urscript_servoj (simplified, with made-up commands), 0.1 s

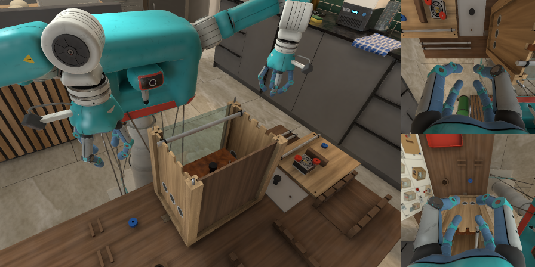R joints 97 60 -62 106 109 -103 -67, 421 -196 317, 0 -1 -100, -73 69 -1, 43, tips 0 -28 123, 28 0 123, 0 28 123, -28 0 123. L joints 120 91 -99 122 -64 87 7, 362 331 294, 1 0 -100, 73 -69 1, 32, tips 0 22 123, 23 0 123, 0 -23 123, -23 0 123. Torso joints 376. Base. Camera 769 -221 650, -61 43 -66, 52 85 7
right: servoj([1.6957, 1.0454, -1.0819, 1.8443, 1.9027, -1.7997, -1.1607])
right: rq_move(168)
right: set_thumb([0.000, -0.028, 0.123])
right: set_index([0.028, 0.000, 0.123])
right: set_middle([0.000, 0.028, 0.123])
right: set_ring([-0.028, 0.000, 0.123])
left: servoj([2.0956, 1.5940, -1.7335, 2.1372, -1.1152, 1.5135, 0.1287])
left: rq_move(191)
left: set_thumb([0.000, 0.022, 0.123])
left: set_index([0.023, 0.000, 0.123])
left: set_middle([0.000, -0.023, 0.123])
left: set_ring([-0.023, 0.000, 0.123])
set_torso([0.376])
set_base([0.000, 0.000, 0.0000])

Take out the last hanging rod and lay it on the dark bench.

right: set_index([0.027, 0.000, 0.123])
right: set_middle([0.000, 0.027, 0.123])
left: servoj([2.1328, 1.4535, -1.6912, 2.1089, -1.0510, 1.5060, 0.2484])
left: set_middle([0.000, -0.023, 0.124])
set_base([0.000, 0.000, 0.0006])
